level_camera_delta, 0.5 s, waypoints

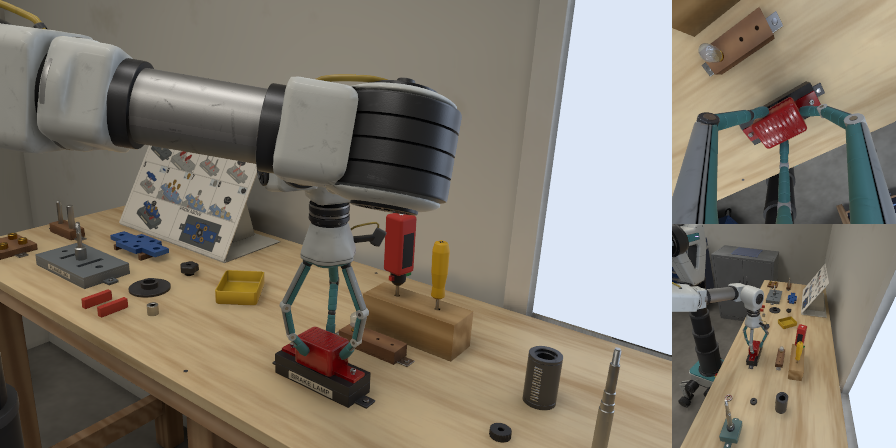R -3 495 872, 0 100 0, -15 0 -99, 55, tips 0 -33 200, 29 17 200, -30 18 199. Base. Camera 567, 1 32 95, 100 -2 0

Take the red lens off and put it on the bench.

R500500500500500500481t500523493i471484490m529482491 B500500500
